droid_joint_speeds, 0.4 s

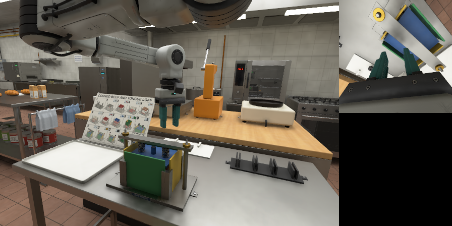R joints -106 85 102 126 -79 -83 -82, 557 218 228, 0 0 -100, -87 50 0, 38. Torso joints 586. Base. Camera 55 -102 400, 82 52 -22, 54 -84 3

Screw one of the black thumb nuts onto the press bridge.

[0.01, 0.00, 0.00, 0.01, 0.00, 0.00, -0.01, 0.60, 0.000, 0.007, -0.032, -0.106]
